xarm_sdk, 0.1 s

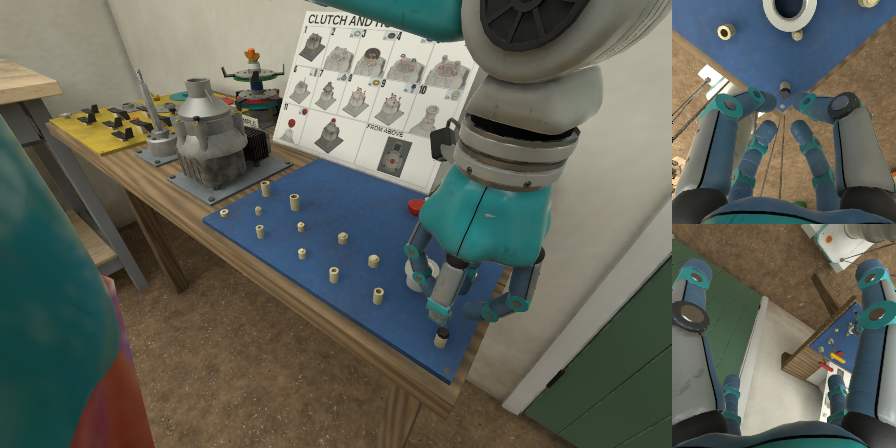R 383 -249 1301, 0 0 -100, 0 100 0, 126, tips 0 -73 123, 72 0 123, 0 72 123, -72 0 123. L 326 116 877, 1 1 -100, 99 12 1, 22, tips 0 18 123, 17 0 123, 0 -18 123, -17 0 123. Base. Head 47 37. Camera 135 63 1088, 54 58 -61, 73 -68 0
right.set_servo_cartesian([383.0, -249.0, 1301.0, 180.0, -0.1, -180.0])
right.set_gripper_position(850)
right.move_thumb(0.0, -72.6, 123.2)
right.move_index(72.4, 0.0, 123.3)
right.move_middle(0.0, 72.4, 123.3)
right.move_ring(-72.4, 0.0, 123.3)
left.set_servo_cartesian([326.5, 116.5, 877.5, 179.6, -0.3, 97.1])
left.set_gripper_position(150)
left.move_thumb(0.0, 18.0, 123.4)
left.move_index(17.4, 0.0, 123.1)
left.move_middle(0.0, -17.7, 122.9)
left.move_ring(-17.3, 0.0, 123.0)
base.move(0.0, 0.0, 0.0)
head.move(47.2, 37.4)

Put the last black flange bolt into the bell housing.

right.set_servo_cartesian([383.1, -248.8, 1301.0, 180.0, -0.1, -180.0])
left.set_servo_cartesian([326.6, 111.1, 873.3, 179.3, 0.1, 98.3])
left.set_gripper_position(146)
left.move_thumb(0.0, 17.5, 123.0)
left.move_index(17.0, 0.0, 123.0)
left.move_middle(0.0, -18.1, 122.8)
left.move_ring(-16.9, 0.0, 122.9)
base.move(-0.2, 0.1, 0.0)
head.move(47.1, 37.4)
